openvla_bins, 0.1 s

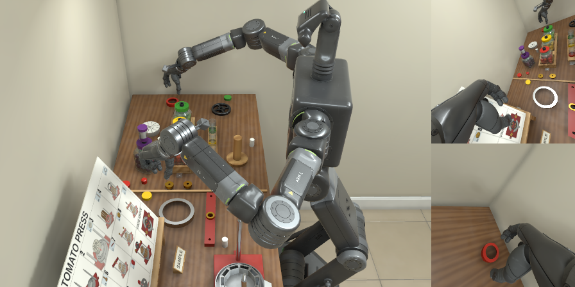R -197 -257 2047, 1 78 63, -63 -49 60, 68, tips 15 5 124, 24 88 125, 7 88 126, -10 40 66, -21 39 59. L -153 81 1262, 0 78 63, 72 44 -54, 26, tips 14 -26 124, 24 -67 125, 6 -67 125, -10 -40 66, -22 -39 60. Base. Camera 1191, 0 -78 -63

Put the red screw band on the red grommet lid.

126 133 138 128 119 121 182 128 128 128 128 128 128 128 128 128 128 128 128 128 128 128 128 128 128 128 128 128 70 128 128 128 128 128 128 128 128 128 128 128 128 128 128 128 128 128 128
